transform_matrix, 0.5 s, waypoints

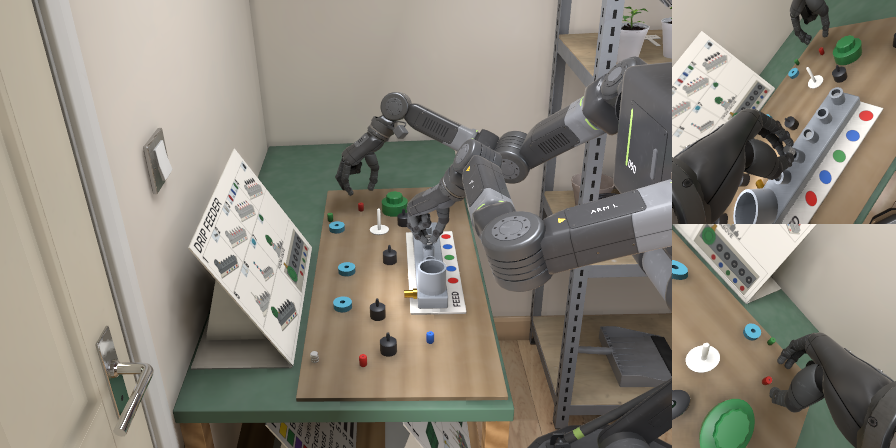R 572 -468 75, 0 0 -100, 98 21 0, 38, tips 15 20 124, 24 73 126, 7 73 125, -10 40 66, -22 39 59. L 431 -170 97, 0 0 -100, -89 46 0, 3, tips 15 -37 123, 24 -59 126, 5 -52 125, -10 -43 56, -22 -42 51. Base. Camera 565 1095 843, 4 -87 -49, -100 -1 -7
right matrix: -0.213 0.977 -0.001 0.572 0.977 0.213 0.001 -0.468 0.001 -0.001 -1.000 0.075; gripper: 0.038; thumb: 0.015 0.020 0.124; index: 0.024 0.073 0.126; middle: 0.007 0.073 0.125; ring: -0.010 0.040 0.066; little: -0.022 0.039 0.059
left matrix: -0.461 -0.888 -0.003 0.431 -0.888 0.461 0.000 -0.170 0.001 0.002 -1.000 0.097; gripper: 0.003; thumb: 0.015 -0.037 0.123; index: 0.024 -0.059 0.126; middle: 0.005 -0.052 0.125; ring: -0.010 -0.043 0.056; little: -0.022 -0.042 0.051
base: 0.000 0.000 0.000

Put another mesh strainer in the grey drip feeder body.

right matrix: -0.212 0.977 -0.002 0.572 0.977 0.212 0.001 -0.468 0.002 -0.002 -1.000 0.075; little: -0.021 0.039 0.058
left matrix: -0.461 -0.887 -0.003 0.430 -0.887 0.461 0.000 -0.167 0.001 0.003 -1.000 0.087; gripper: 0.000; thumb: 0.016 -0.048 0.120; index: 0.021 -0.047 0.121; middle: 0.006 -0.051 0.124; little: -0.021 -0.042 0.051
